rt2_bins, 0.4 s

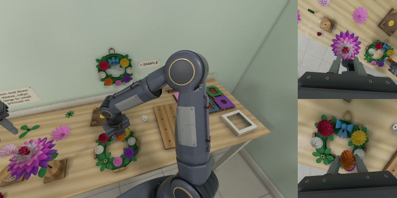R 404 -64 118, -1 0 -100, 16 -99 0, 40. L 447 268 343, 0 0 -100, 20 -98 0, 36. Base. Camera 44 -38 723, 62 -33 -72, -47 -88 0

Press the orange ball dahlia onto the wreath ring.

0 112 193 126 128 128 128 165 128 128 128 128 128 128 172 128 128 128
